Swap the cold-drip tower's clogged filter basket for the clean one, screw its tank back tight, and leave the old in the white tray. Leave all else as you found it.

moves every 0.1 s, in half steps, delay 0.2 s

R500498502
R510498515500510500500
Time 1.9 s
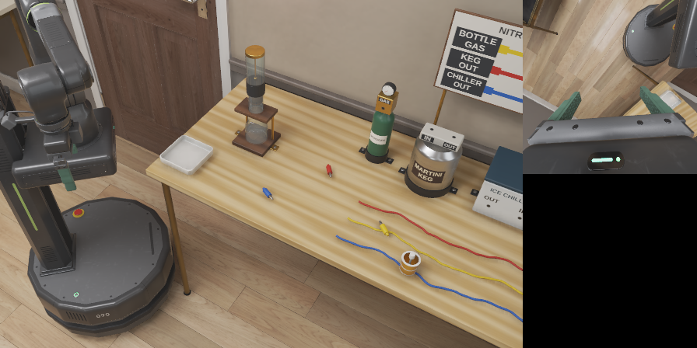C546 R392711458500600500478500598110e363625542

R526496533500524500500
R545492555500534500500
R560490573500538500500
R569490584500540500500
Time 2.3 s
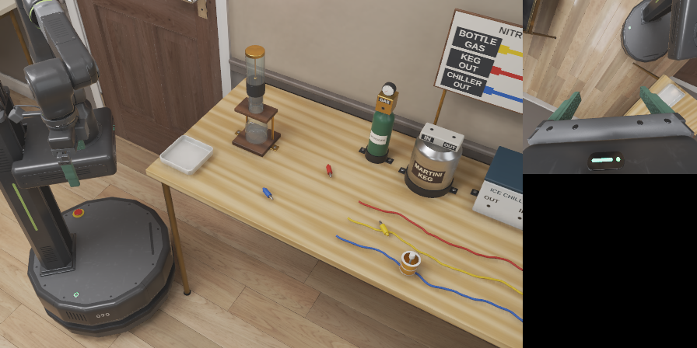C546 R397710465500600500494500600110e363624546

R574490587500540500500
R574490587500542500500
R574490589500544500500
R574488589502544498500
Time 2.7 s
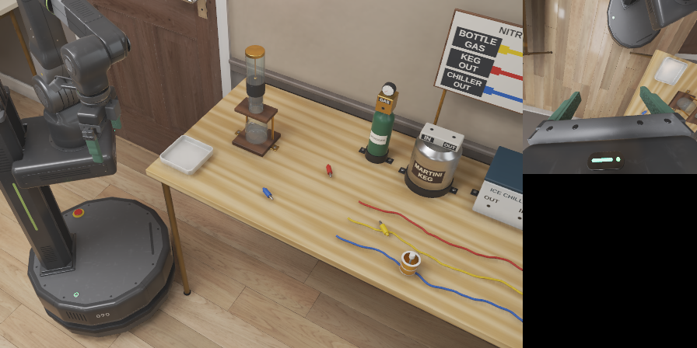C546 R413708482499600499524501597110e361623554

R574488587502544498500
R574490587500546498500
R576490587500546500500
R574488587502546500500
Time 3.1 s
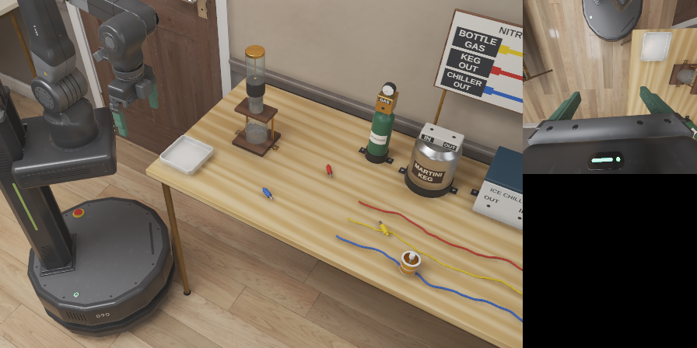C546 R429706501500600499555501584110e360623558

R574490587502548498500
R574490587502548498500
R576488587502548498500
R576490587500546500500
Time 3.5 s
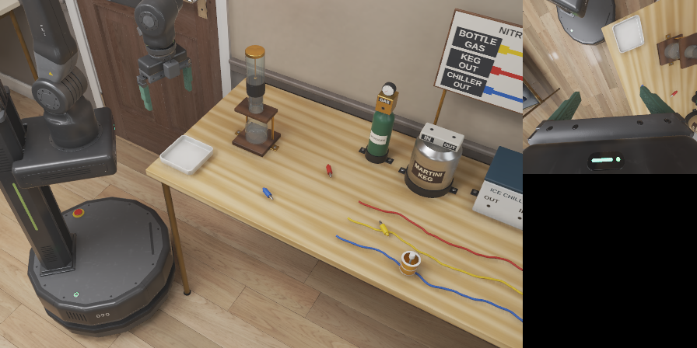C546 R445704520500600500581500559110e364623560

R574490587500546500500
R576490587502546498500
R573490585502546498500
R573490585502546500500
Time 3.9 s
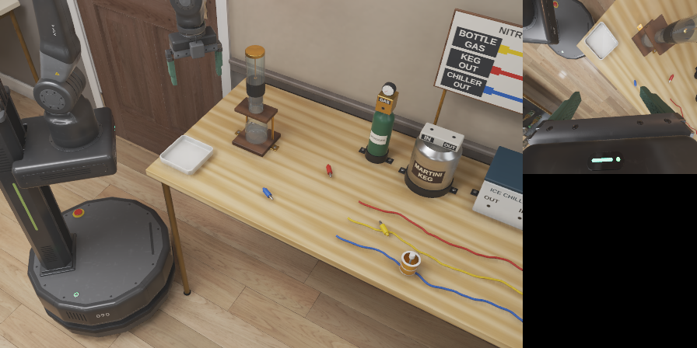C546 R461702538500600499596500528110e374624562

R574490587500544500500
R574490587500544500500
R571490586502544498500
R571490584502542498500
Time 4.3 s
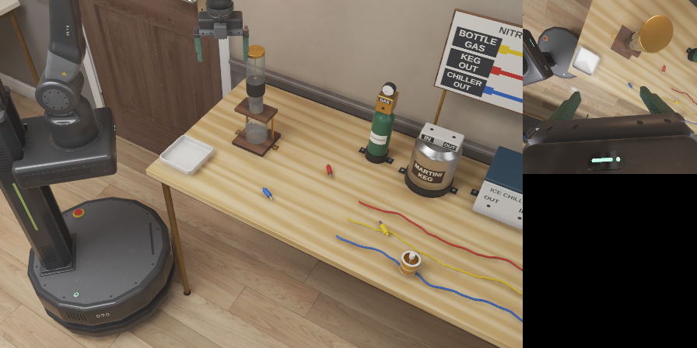C546 R478700557499600499600501495110e387628566

R569488582500540498500
R560490571500538500500
R541494551502536500500
R522496529502526498500
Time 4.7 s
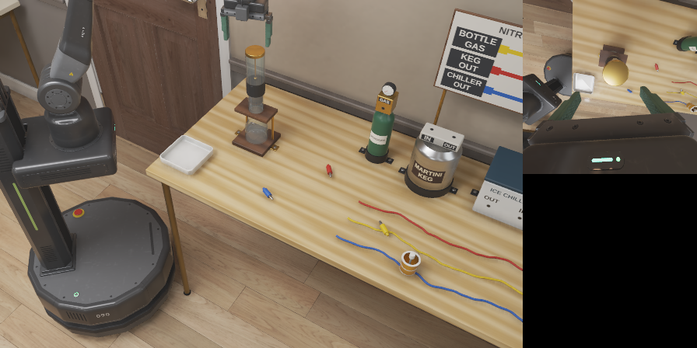C546 R493698574499600499594501465110e400634573

R507496511500512498500
hold
hold
hold
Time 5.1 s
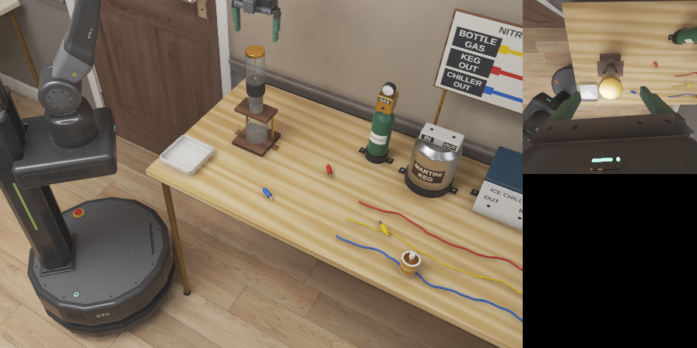C546 R496697578500600500589500454110e403636575

hold
hold
R496498499
hold
R496496499
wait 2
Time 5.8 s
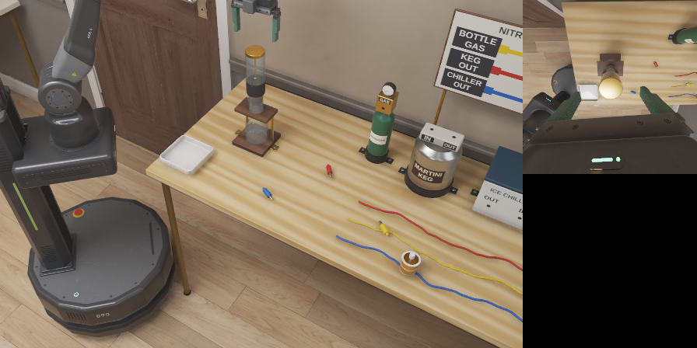C546 R496697578500600500589500454110e403636574

R498518496500516500500
R497538494500534500500
R495558491500544500500
R495572491500546500466
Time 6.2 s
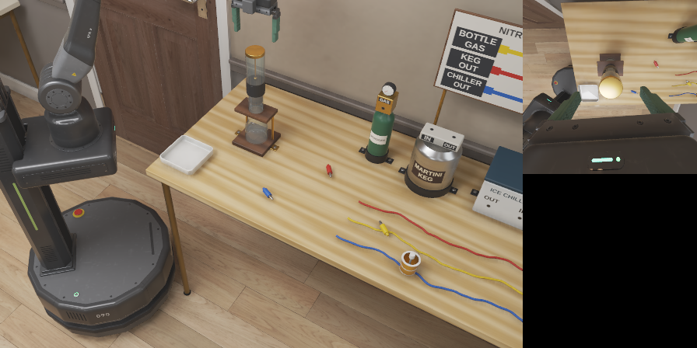C546 R496700577500600500585500447110e403636574

R495576491500546500500
R495570495500546498500
R496554497500544498500
R498536498500538500460
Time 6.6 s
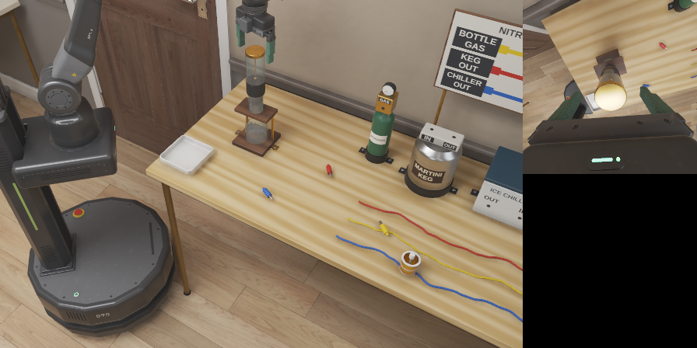C546 R495715576499600500562500421110e405637574

R500516500500522500460
R498504500500508500460
R498502500500502500490
R498502500500492500490
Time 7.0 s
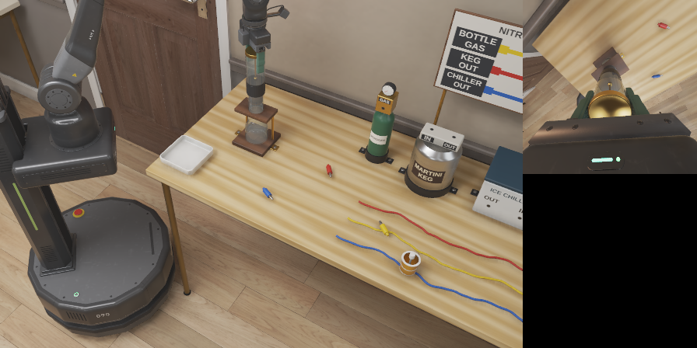C546 R495721576500600500543500410058e406637574

R498500500500450500490
R498500500500406500500
R498500500500384500500
R498500500502378500500
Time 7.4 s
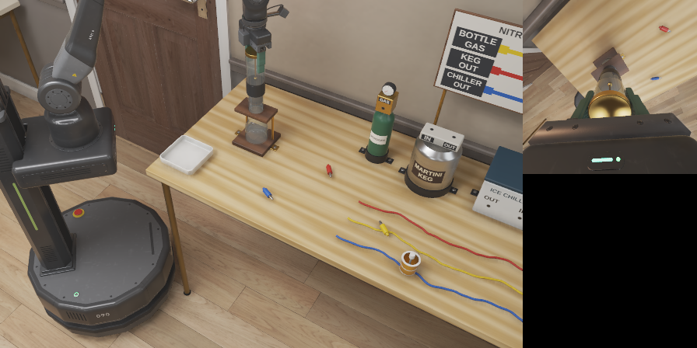C546 R495721576500600500563500422058e406637574

R498500500502378500500
R498500500502378500500
R498500500502378500500
R498500500502378500500
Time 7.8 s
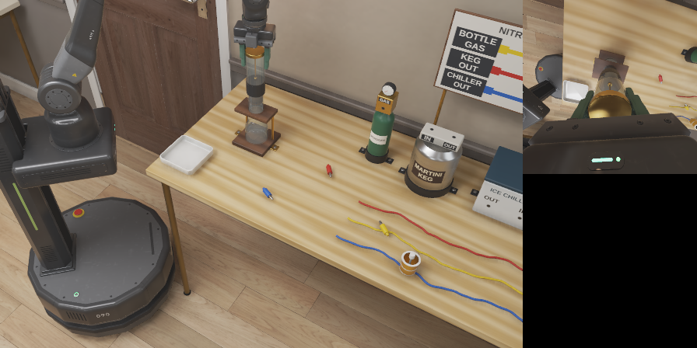C546 R495721575500600499600500499058e406637574

R498500500502378500500
R498500500500378502500
R498500500500378502500
R498500500500378502500
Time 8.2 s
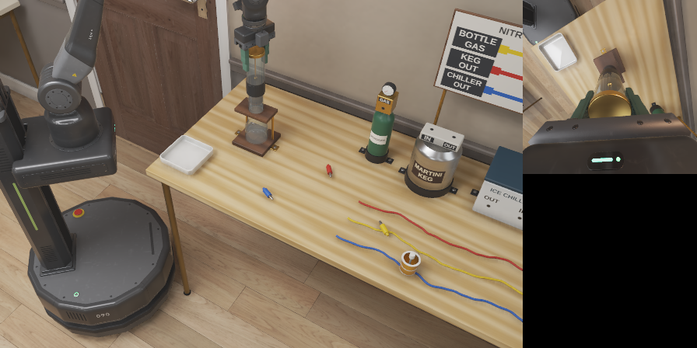C546 R495721575500600500564500577058e406637574

R498500500500378502500
R498500500500376502500
R498500500500376502500
R498500500500378502500
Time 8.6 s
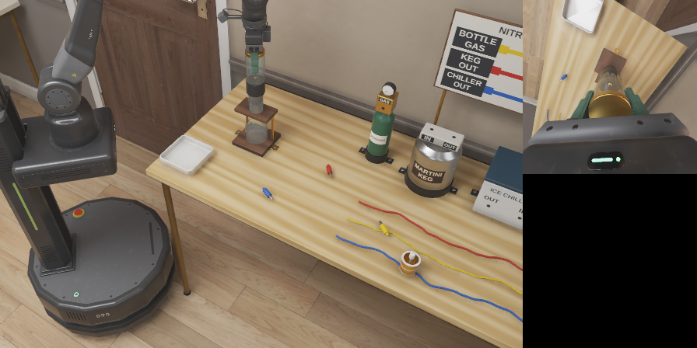C546 R495721576501600500480500598058e405637574

R498500498500378502500
R498500498498378500500
R498500498498378500500
R498500500498378500500
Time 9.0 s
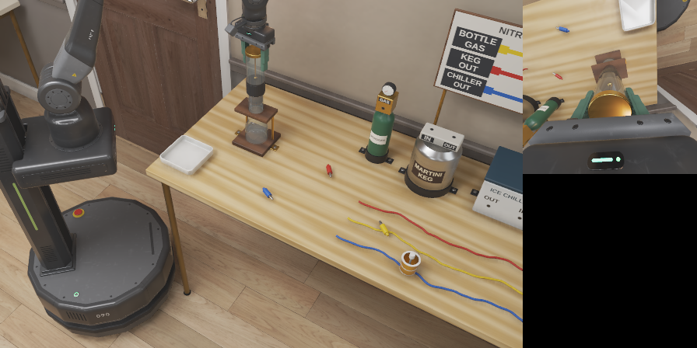C546 R495721576500600500411500545058e405637574

R498500500498378500500
R498500498498378500500
R498500498500378500500
R498500498500378500500
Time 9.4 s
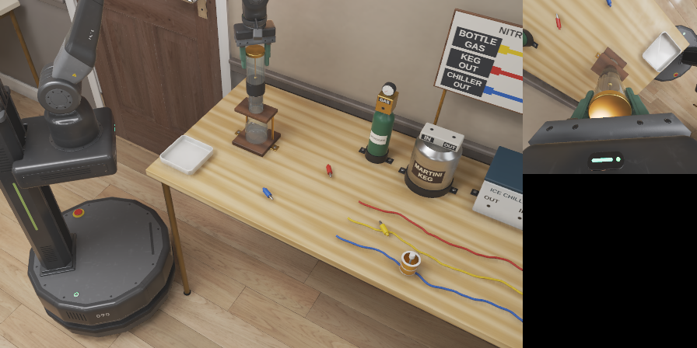C546 R495721576500600501409500459058e406637574

R498500498500378500500
R498500500500386498513
R498502500500428498500
R498502500500472500500
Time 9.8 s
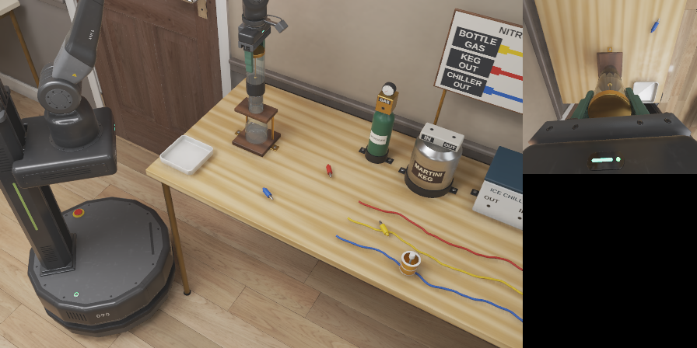C546 R495721576500600500474500403058e406637574

hold
hold
hold
R498496498500508498500
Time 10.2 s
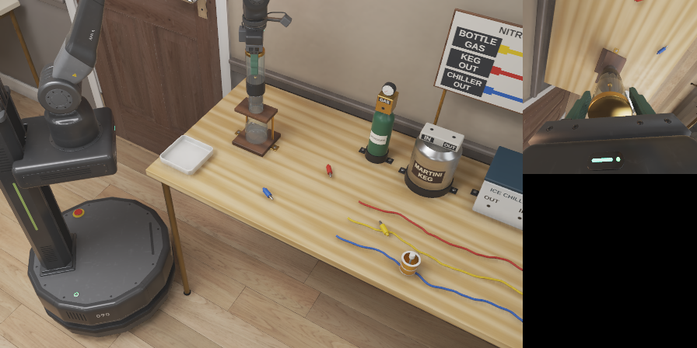C546 R495722576499600500495500400071e406637574

R498498498500550498500
R498498500500594500500
R498498500500614500500
R500498500500620500500
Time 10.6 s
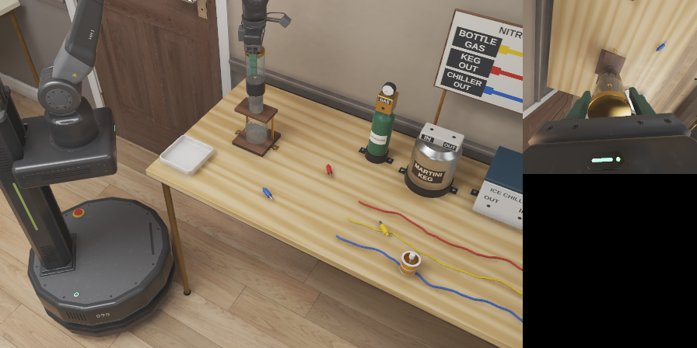C546 R495721575500600500470500405071e405637574

R498498500500620500500
R498500500500620500500
R498500500500620500500
R498498500500620500500
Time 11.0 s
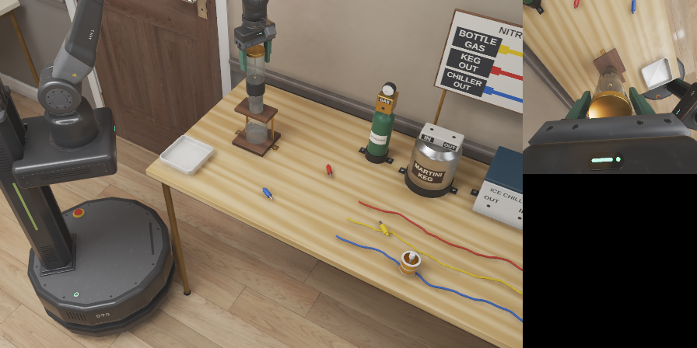C546 R495721575500600500407500463071e406637574

R498498500500620500500
R498498498500620500500
R498498498500620500500
R498498500500620500500
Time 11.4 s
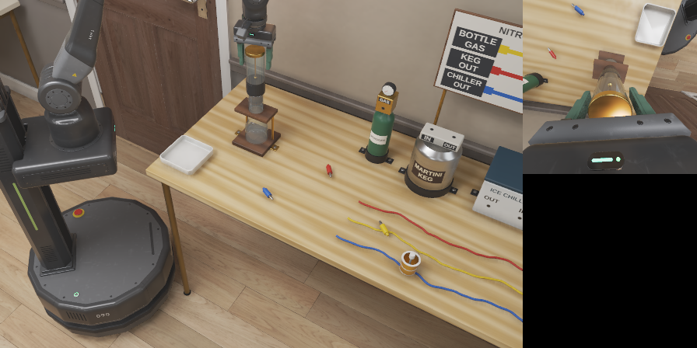C546 R495721576500600500413500549071e406637574

R498498500500620500500
R498500500500620500500
R498500500500620500500
R498498500500620500500
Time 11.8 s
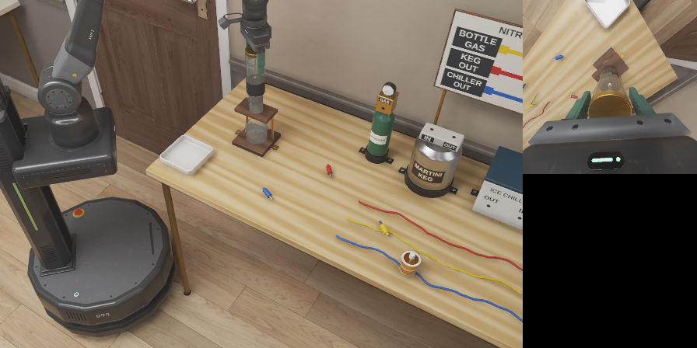C546 R495721575500600500484500599071e406637574

R498498500500620500500
R498498498500612500460
R498498498500572500460
R498498500500526500460
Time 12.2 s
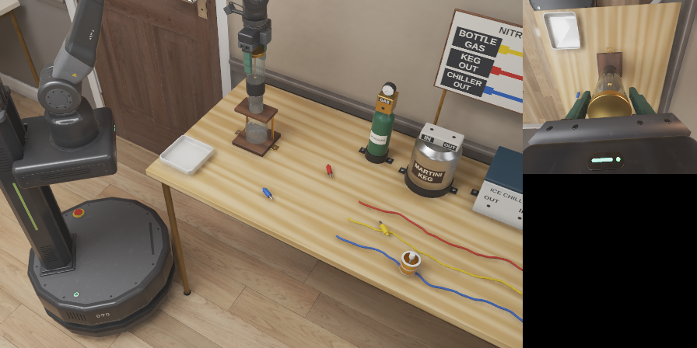C546 R495721576500600500567500574071e406637574

R496500501500504500460
R498500500500500500490
R498500500500500500490
R498500500500498500490
hold
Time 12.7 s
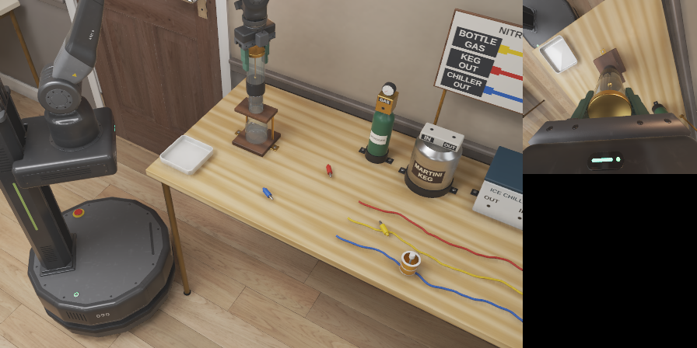C546 R495721575500600500581500558057e406637574

R498500500500500500500
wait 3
R498500500500450500500
R498498500500400500500
R498498500500382500500
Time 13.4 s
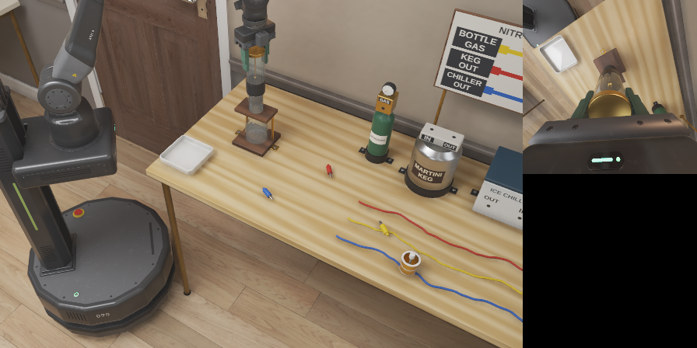C546 R495721575500600500579500562057e406637574

R496498501500380500500
R496498501500380500500
R496498501500380500500
R496498501500380500500
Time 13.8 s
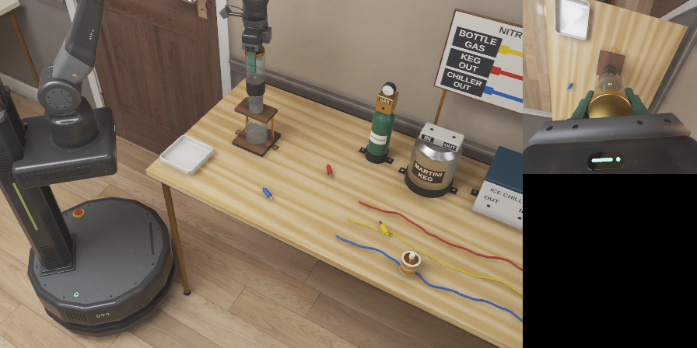C546 R495721575500600500503500600057e406637574

R496498499500380500500
R496498499500380500500
R498498498500380500500
R498498498500380500500
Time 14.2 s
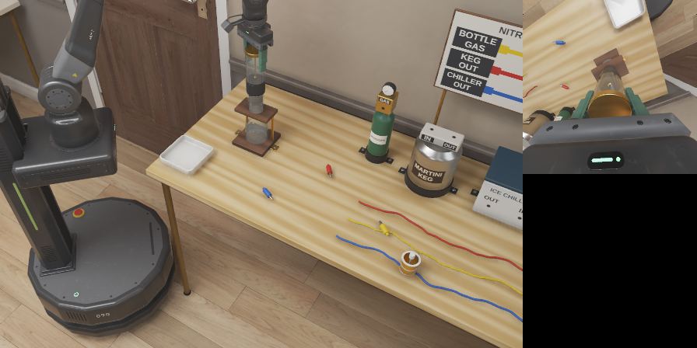C546 R495721576500600500424500565057e405637574

R498498498500380500500
R498498498500380500500
R498498498500380500500
R498498498500378500500
